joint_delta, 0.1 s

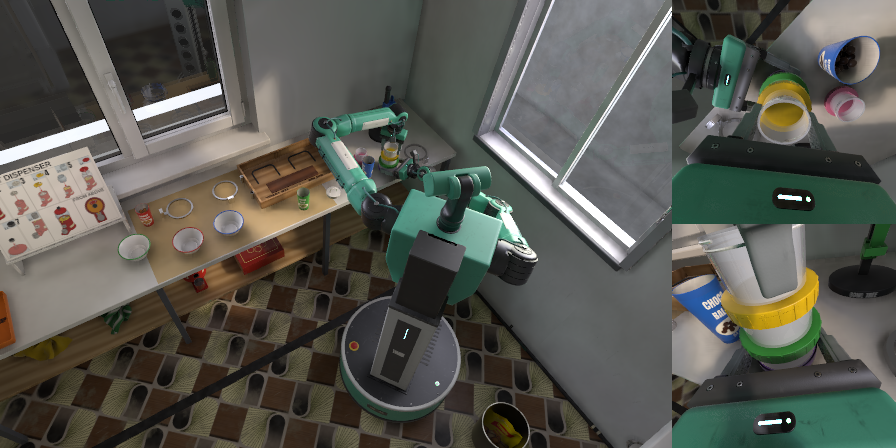R joints 63 -10 -88 59 -81 14 -37, 605 368 21, 19 92 -33, 98 -21 -1, 87. L joints 105 57 -111 96 -83 81 -139, 606 371 120, 0 1 -100, -6 100 1, 65. Torso joints 550. Base. Camera -931 -5 1618, 55 23 -80, 42 -91 3

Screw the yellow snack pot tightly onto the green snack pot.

R501499499498500501500494 L491501510500496503284497 B500500500
